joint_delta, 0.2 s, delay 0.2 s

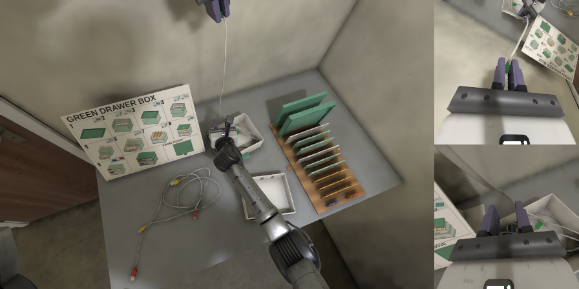R joints 27 -3 -52 71 -33 -31 -124, 593 118 127, 87 38 -32, 40 -92 0, 33. L joints 120 29 -106 83 112 -81 -76, 598 134 556, 18 -11 -98, -77 60 -21, 10. Torso joints 576. Base. Head 17 66. Camera 217 17 802, 39 12 -91, 29 -96 0

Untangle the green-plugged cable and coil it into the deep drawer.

R557505489565613415424517 L500500500501500500500490 B500500500
